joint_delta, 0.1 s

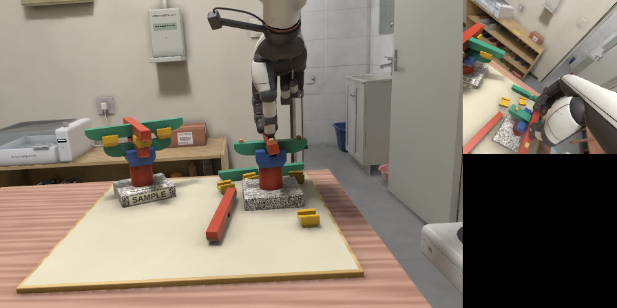R joints -12 3 93 -73 113 67, 540 -38 168, 1 0 -100, -1 -100 0, 29, tips 21 41 176, 34 92 178, 9 91 177, -14 57 94, -30 55 85. Torso joints 383. Base. Camera 611 768 324, 1 -97 -25, -100 1 -6

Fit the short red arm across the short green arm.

R500502515511484517501t501500500m500501501r500500500l500500500 B500500500
